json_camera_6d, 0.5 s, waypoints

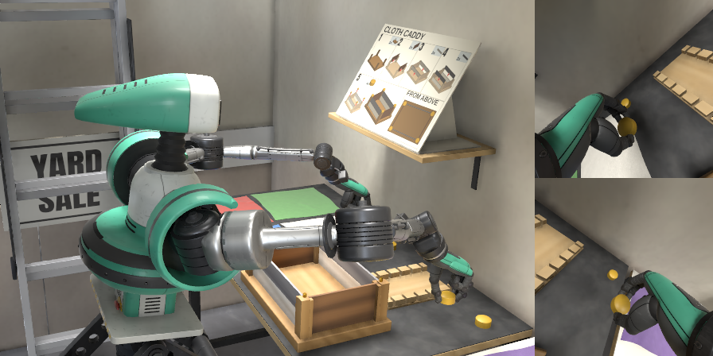R 415 274 1469, -1 94 33, 95 -10 31, 28, tips 15 26 124, 24 70 125, 6 69 124, -10 43 56, -22 42 51. L 256 119 1864, -2 94 35, -95 8 -29, 29, tips 15 -26 124, 24 -70 125, 4 -70 125, -10 -43 56, -22 -42 51. Base. Camera 1660, 2 -94 -34
{"right": {"position": [0.415, 0.274, 1.469], "rotation": [-0.321, -0.317, 0.892, 0.947, -0.100, 0.306], "gripper": 0.028, "thumb": [0.015, 0.026, 0.124], "index": [0.024, 0.070, 0.125], "middle": [0.006, 0.069, 0.124], "ring": [-0.010, 0.043, 0.056], "little": [-0.022, 0.042, 0.051]}, "left": {"position": [0.256, 0.119, 1.864], "rotation": [0.297, 0.337, -0.893, -0.955, 0.080, -0.287], "gripper": 0.029, "thumb": [0.015, -0.026, 0.124], "index": [0.024, -0.070, 0.125], "middle": [0.004, -0.070, 0.125], "ring": [-0.010, -0.043, 0.056], "little": [-0.022, -0.042, 0.051]}, "base": [0.000, 0.000, 0.000]}

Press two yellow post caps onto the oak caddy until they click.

{"right": {"position": [0.345, 0.213, 1.436], "rotation": [-0.115, -0.331, 0.937, 0.993, -0.025, 0.113], "gripper": 0.014, "thumb": [0.020, 0.063, 0.108], "index": [0.021, 0.049, 0.119], "middle": [0.006, 0.052, 0.117], "ring": [-0.011, 0.042, 0.056], "little": [-0.021, 0.041, 0.052]}, "left": {"position": [0.181, 0.073, 1.805], "rotation": [-0.007, 0.341, -0.940, -1.000, -0.024, -0.001], "gripper": 0.014, "thumb": [0.019, -0.063, 0.108], "index": [0.021, -0.048, 0.118], "middle": [0.005, -0.051, 0.117], "ring": [-0.010, -0.043, 0.056], "little": [-0.021, -0.041, 0.051]}, "base": [0.000, 0.000, 0.000]}
